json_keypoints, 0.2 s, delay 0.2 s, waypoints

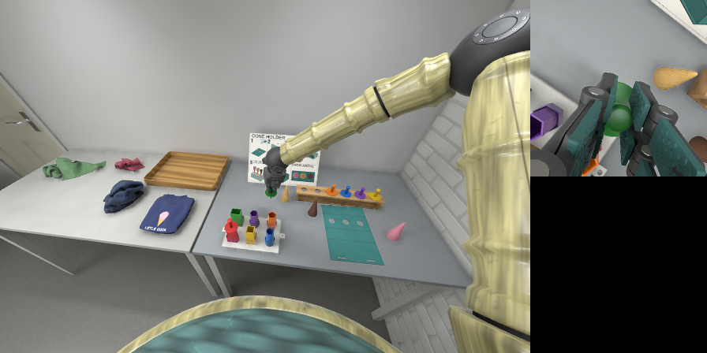R 711 61 993, 34 12 -93, 34 -94 1, 15. Base. Camera 134 11 1569, 74 10 -66, 13 -99 0
{"arm": {"points": [670.1, 46.8, 1105.3, 705.1, 77.0, 993.2, 716.8, 44.3, 993.5]}, "base": [0.0, 0.0, 0.000]}

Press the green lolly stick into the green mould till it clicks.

{"arm": {"points": [624.5, 127.3, 1109.9, 658.2, 154.9, 997.6, 667.0, 136.7, 997.6]}, "base": [0.6, 0.0, -0.001]}
